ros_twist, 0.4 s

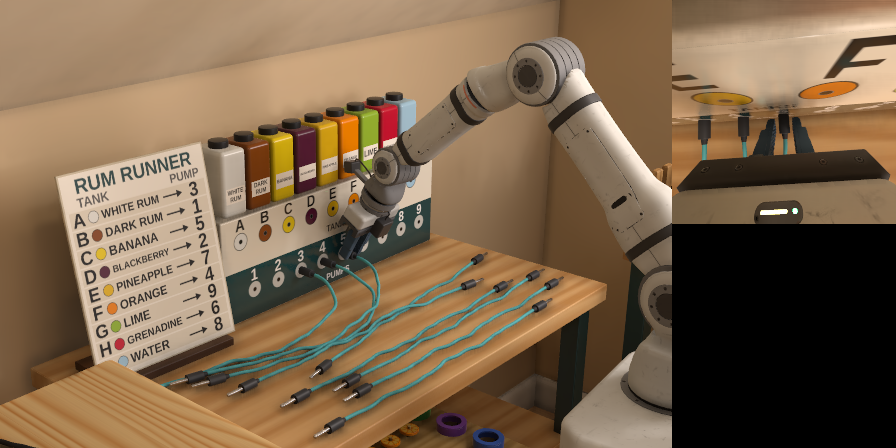R 739 -90 66, 49 -5 -87, -10 -100 0, 23. Base. Camera -349 1429 799, 56 -76 -34, -80 -59 -1

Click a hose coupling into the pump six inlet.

twist: {linear: {x: -0.062, y: -0.015, z: 0.102}, angular: {x: 0.00, y: 0.00, z: -0.32}}
gripper: {position: 0.023}
cmd_vel: {linear: {x: 0.000, y: 0.000}, angular: {z: 0.000}}
